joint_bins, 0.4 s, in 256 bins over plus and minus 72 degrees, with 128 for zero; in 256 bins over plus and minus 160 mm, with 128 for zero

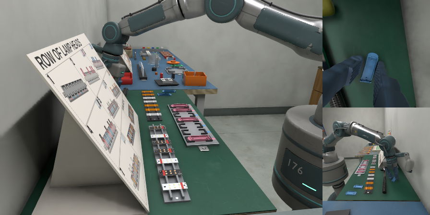R joints 43 62 48 8 56 90, 635 -527 16, 25 -7 -97, 65 -73 22, 27. Torso joints 76. Base. Camera 783 357 310, -39 -85 -35, -91 40 2

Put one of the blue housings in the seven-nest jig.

128 128 128 128 128 128 50 128 128 128 128
